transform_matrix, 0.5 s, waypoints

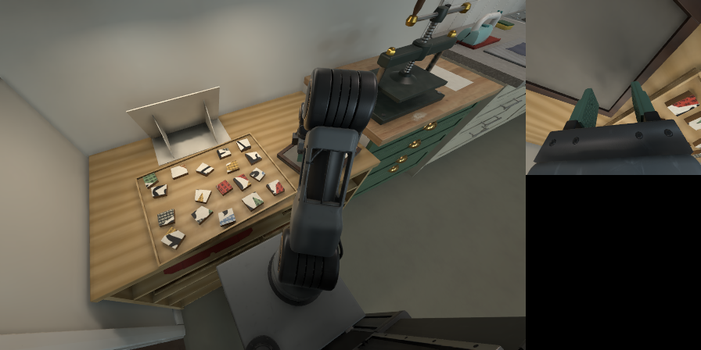R 416 -256 65, 0 0 -100, -83 56 0, 53. Base. Head -27 54. Camera 5 133 666, 52 -27 -81, -46 -89 0
matrix: -0.556 -0.831 -0.004 0.416 -0.831 0.556 -0.003 -0.256 0.005 0.002 -1.000 0.065; gripper: 0.053
base: 0.000 0.000 0.000
head: -0.476 0.943

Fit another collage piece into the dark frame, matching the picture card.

matrix: -0.030 -1.000 0.002 0.462 -1.000 0.030 -0.002 -0.116 0.002 -0.002 -1.000 0.065
